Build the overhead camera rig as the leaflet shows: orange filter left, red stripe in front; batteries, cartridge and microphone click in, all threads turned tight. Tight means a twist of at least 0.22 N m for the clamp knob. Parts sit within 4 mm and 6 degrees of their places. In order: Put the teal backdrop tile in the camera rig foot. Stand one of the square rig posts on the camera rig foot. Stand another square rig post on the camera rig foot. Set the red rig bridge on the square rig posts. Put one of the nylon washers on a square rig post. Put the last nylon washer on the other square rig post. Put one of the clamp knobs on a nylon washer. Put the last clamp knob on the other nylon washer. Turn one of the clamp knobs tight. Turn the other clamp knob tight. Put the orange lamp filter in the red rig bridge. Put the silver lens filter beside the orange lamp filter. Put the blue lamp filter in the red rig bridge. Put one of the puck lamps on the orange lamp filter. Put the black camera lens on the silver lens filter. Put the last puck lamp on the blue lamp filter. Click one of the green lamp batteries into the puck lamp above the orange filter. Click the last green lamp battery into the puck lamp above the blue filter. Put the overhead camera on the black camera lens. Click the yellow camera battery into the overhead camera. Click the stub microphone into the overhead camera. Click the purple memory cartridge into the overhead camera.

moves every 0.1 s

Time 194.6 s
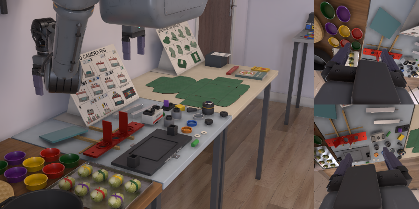C521 R480603645500600500550500587094e531480659 L408620590500600500550500586094e438581509

hold
B503496496
B511486486
B521474475
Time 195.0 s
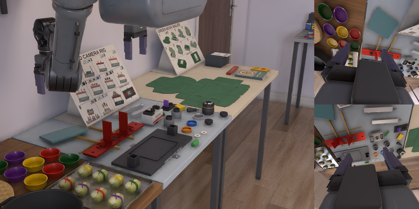C521 R482603647500600500552500586094e533480661 L408620594500600500552500586094e438581513

B529465466
B532461462
B530463463
B524470470
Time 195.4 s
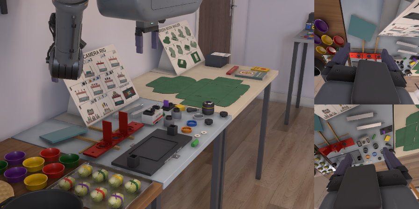C521 R495603673500600500562500579094e545480677 L415620629500600500562500579094e434581541

B515481481
hold
hold
hold
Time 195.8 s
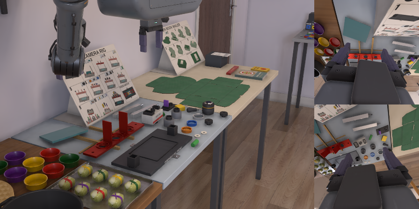C521 R497603676500600500563500577094e550480682 L417620634500600500563500577094e434581549

hold
hold
hold
hold
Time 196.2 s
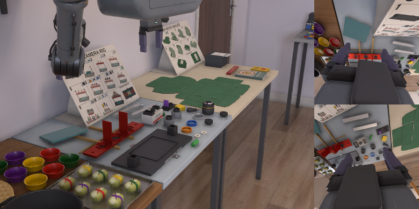C521 R497603676500600500563500577094e549480682 L417620634500600500563500577094e434581549

Re504505501
Re510511501
Re512515501
R498502497499501502460e517518500 L498503498501500501460
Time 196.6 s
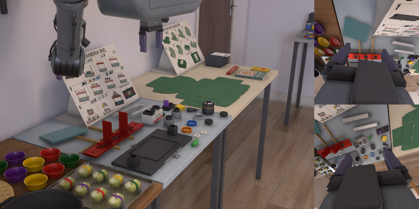C521 R497603676500600500563500577094e553484682 L417620634500600500563500577094e434581549

R493506492495505508460e529524497 L494509495503499505460
R489510486492508513460e539532493 L491515492505499508460
R486513482491509516460e536532490 L490516491505499508500
R485514480490510516460e532531488 L490515492505499508500
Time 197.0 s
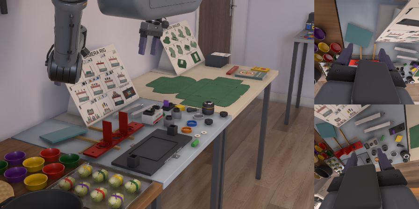C521 R492608670479597489570523568055e567497679 L413626631489599507562501578071e433584542

R484514481490510515460e529533486 L490515493506499508460
R484514481491508511460e528551484 L491514493506499508460
R485514482493507505466e521566482 L492513493505500508460
R486515482493506502500e510557485 L491512494504500508465
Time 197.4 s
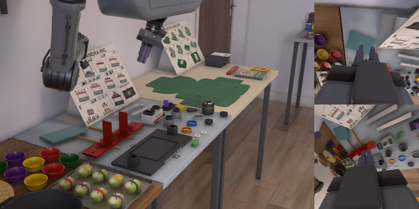C521 R485614661464591481573540555000e578518672 L409632628477596515561502579014e432587533

R486515483493505502500 L491512495504499507500
R488515483494506501500e498531492 L492512494505499507500
R486519481494506497500e488542492 L491516491505500506500
R482524476492504491500 L489520490506502505500
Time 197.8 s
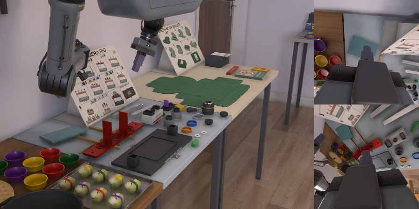C521 R479622653464590475579544544000e576537668 L405639625468592522561502579000e430589526

R477526473492503487500 L488522489506502505500
R479524476494501485500 L489520489504502503500
R482522481496498484500 L491518490501502500500
R483520484498496483500e439520507 L493516491500502498500
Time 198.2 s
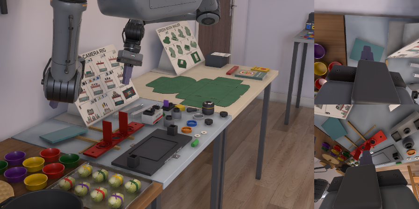C521 R469633643485593466587529541000e555560666 L400647620466590527563500577000e436591519

R483519483498495483500e436500517 L493516491500503497500
R483518486500494483500e432488520 L493517489498503495500
R483519490503491483500e425483515 L494517488496503492500
R482519493505489484500e421481506 L494516488494504491500
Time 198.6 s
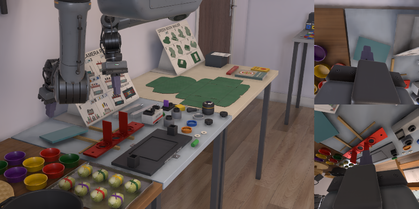C521 R463640638510594466587509549000e524557673 L398654616474593526566498575000e442592518

R480519494507489485500e419481494 L494517487493504490500
R472524496513487487500e412483478 L494517484490504489500
R462530500518483491500e410488459 L494516482487504487500
R452534502516486502500e438501457 L493514481486504487500
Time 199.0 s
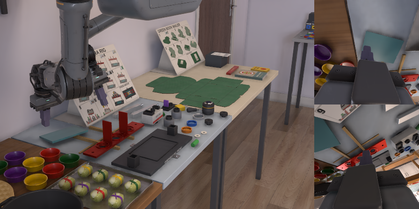C521 R450651637533593488574482564000e486550664 L395662609492599512570497571000e443591525

R448536500510493514500 L494513483486504488500
R458535495501499518500 L497511486487504490500
R467529491493502516500 L496508489489503492500
R480518492493502510500 L496505492493502495500
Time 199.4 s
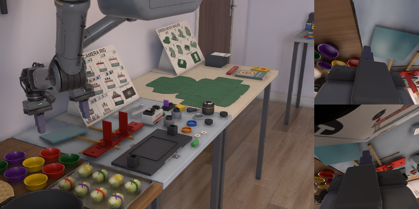C521 R429666635512599492574497567000e479555655 L392667602508599491574500567000e436588534

R493507495496501505500 L498501497497501498500
hold
hold
hold
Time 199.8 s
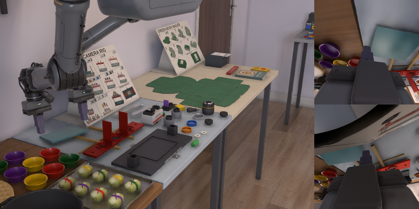C521 R428667634509599490575500566000e481556655 L392667602509599489575500566000e435587535

hold
L500501499
R501501499
L499501499
hold
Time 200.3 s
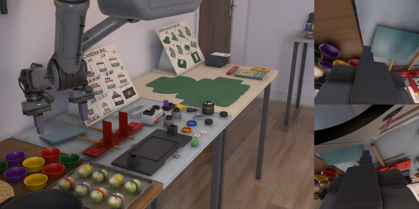C521 R429667634509599489575500566000e481556655 L392667601509599489575500566000e435587535

hold
hold
R500507499500500499500 L502507500
R501514497 L504514500501500500500
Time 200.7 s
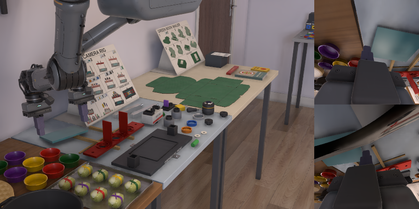C521 R428669634510599489575500566000e480557654 L392669602509599490575500566000e435587535

R501516496 L504516499
R501515498 L503515499
R499511498 L503511501
R497506496 L504506503
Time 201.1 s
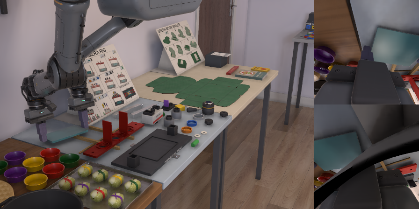C521 R428675632510599489575500566000e479560649 L394675601509599490575500566000e435587536

R496502495 L504503504
R495501495 L504501505
L503500503
hold
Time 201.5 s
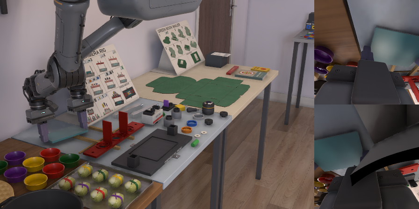C521 R428675632511599490575499566000e477560647 L394675602509599490575500567000e435586537

hold
R499490496 L506489501
R502479494 L509478499
R507469490499499501500e513487527 L515470496501499500500
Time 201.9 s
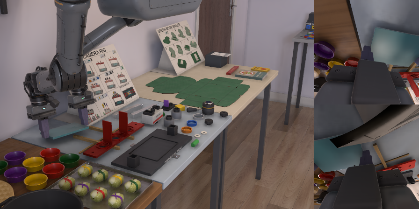C521 R430670631511599491575498567000e479559651 L396669601508599490574501567000e437588534

R513464487499498502500e516485530 L521465491501498500500
R519463484499497502500 L529465488502497500500
R524465484500496502500 L535466486502496500500
R527469484500495503500 L540469485502495501500
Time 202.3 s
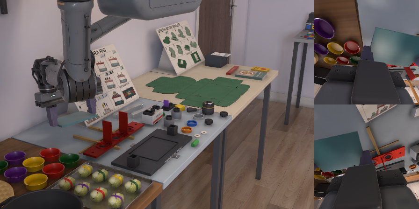C521 R440655625510599493571498570000e488554663 L408654594507599491571501571000e445591521

R529472485500494503500 L543472485503495501500
R533475485500493503500 L547476485503494501500
R535479485500493503500 L549480485503493502500
R537483485500493503500e521495514 L551484485503493502500
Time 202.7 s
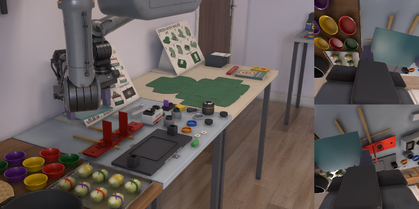C521 R456645620507600497563498577000e498551671 L428645586504600495563502577000e451592504

R538486485500493503500e520496512 L553487486503493501500
R539490485500493503500e521499509 L553490486503493501500
R540494484500494503500 L554493487503494501500
R540498484500494503500 L553498488503495501500
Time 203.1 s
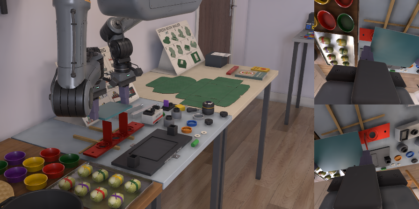C521 R474642615504600500555498583000e507551675 L449642578501600497555502583000e447591491

R540501485500495503500 L552501489503495501500
R540505485499496502500 L551505490503496500500
R540508484499497501500e526507501 L549508490503497500500
R539512484e527507500 L546512492
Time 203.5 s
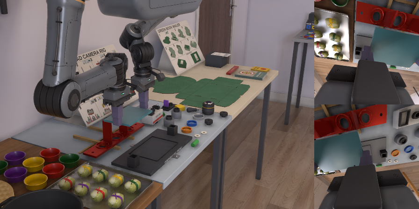C521 R492646610502600502550498586000e519554675 L470646571499600498550502586000e439589488

R537517484e531507500 L542516493
R535522486e531505499 L540521494
R532526486e527504498 L538525495
R526530488498500501500e518504497 L531530497
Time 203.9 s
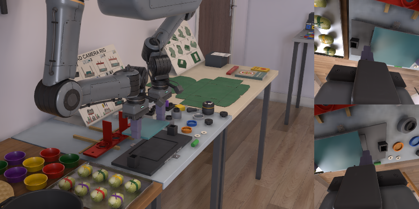C521 R508657605502600502550498586000e531557674 L485657567499600498550502586000e438590492

R521533489e508506496 L525533498
R514530491 L519530500
R507524493e503509493 L513523501
R501513495e504506495 L507512503
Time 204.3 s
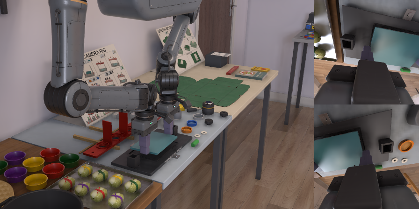C521 R514670603502600501550498587000e533560671 L492670565499600499550502586000e444591493

R499503496
hold
hold
hold
R497503496 L501503505
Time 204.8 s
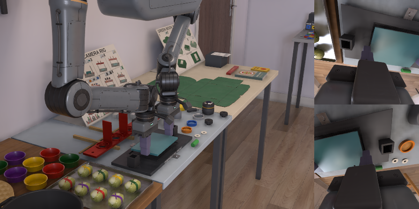C521 R514670603501600501550498586000e534561671 L492670565499600499550501586000e444591493

R497508497498501501500 L500508506502501499500
R497509496 L501508506
R497506496 L502505505
R497502496 L502502505
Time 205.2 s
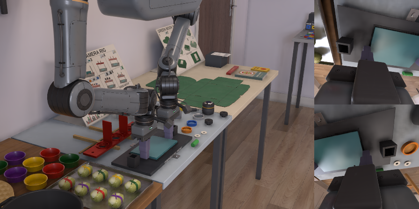C521 R514674604501600501551498586000e533562669 L491674565499600499551501586000e446591493

hold
hold
R500499500 L500499500
R502497504e509495503 L498497497
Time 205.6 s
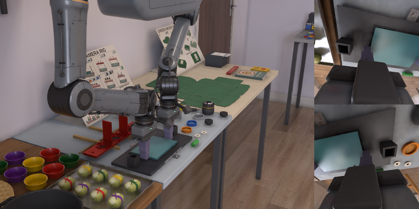C521 R514674604501600500551499586000e534562670 L491674565500600500551500586000e446591493

R502488504e517492504 L498487496
R502478503 L499478497
R501472501 L499473499
R499472501 L499472500
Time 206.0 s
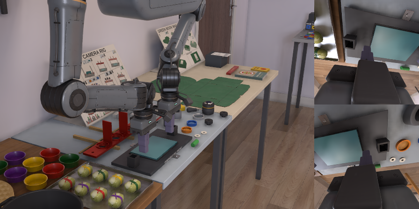C521 R515666605501600500551500586000e540557672 L490666564500600501551499586000e442590491

R500474500 L500474500
R500476500 L501478500
R500478500e502493504 L500488500
R500480501 L499496500
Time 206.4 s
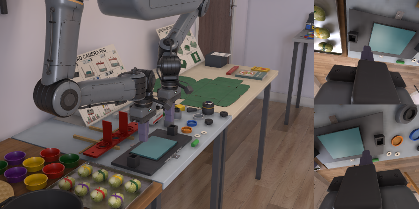C521 R515656605501600499551500586000e544553674 L491657564500600501551499586000e438590492

R500488500
hold
hold
hold
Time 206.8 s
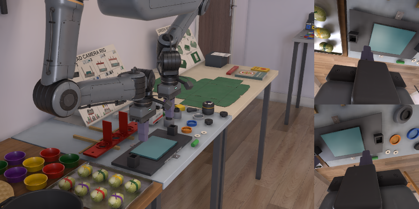C521 R514651605501600500551500586000e544552675 L490656564500600501551500586000e437590492

hold
hold
L501500500
L501500501
hold
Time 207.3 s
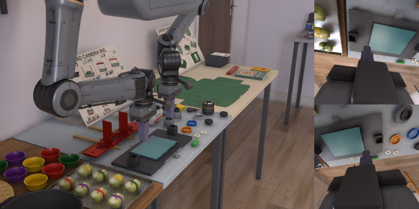C521 R515652605501600500551500586000e544552675 L491656564500600501551499586000e438590493

hold
hold
B497498502
B490490507
B481479514
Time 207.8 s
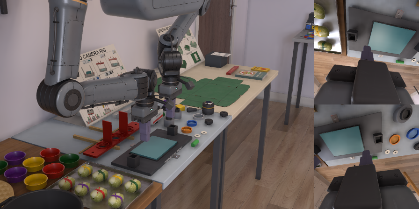C521 R517652605500600499550500587000e545552675 L493657564500600500550500587000e441590492

B473468521
B467461525
B463457528
B462456528
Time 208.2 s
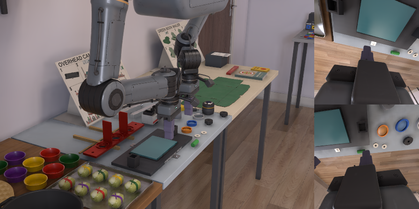C521 R536652611501600500543500590000e557552683 L516656569500600501543499590000e466590492

B465459527
B470465523
B477474517
B486484510
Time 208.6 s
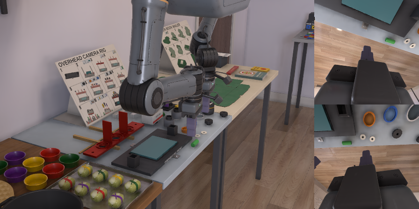C521 R551651618501600500537500593000e568552691 L534656574500600501537499593000e491590494

hold
hold
hold
hold
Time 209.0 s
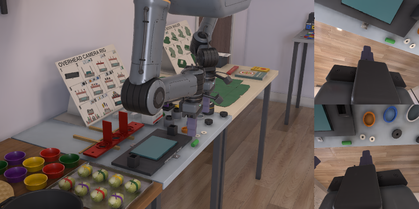C521 R550652618501600500537500593000e569552691 L533657574500600500537500593000e493590495

hold
hold
hold
hold
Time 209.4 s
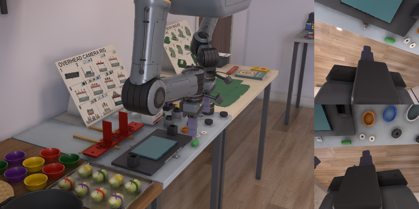C521 R551652618501600500537500593000e569552691 L533656574500600501537500593000e493590494

R496500505501492500540 L487496497501504503500
R492500510501483501540 L472492492502508506500
R485501516501475501540 L456488487503511509500
R484501520502469501540e486487507 L448485484504514510500
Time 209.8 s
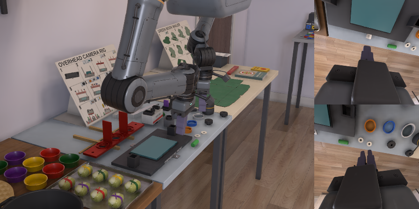C521 R547652623500600501508499600016e567550693 L519652570490599505549500587000e480587493

R482500522502465501535e485484508 L443482481505515510500
R481499523501464501500e491483508 L444481479505514509500
R482499523501464500500e502486508 L445480478504513507500
R483499524501464500500 L446479478504513506500
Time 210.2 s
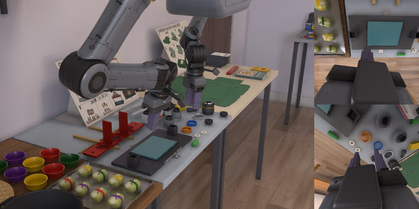C521 R539651634497600502454497589044e564543696 L494643561480597516567501575000e458573482

R483499523501464500500 L447479476505513506500
R481498524501464500500e499487505 L446478477506513506500
R481498523501464499500e501490504 L447477477505512505500e499448449
R482499523501464499500 L449477475505512504500e500444456
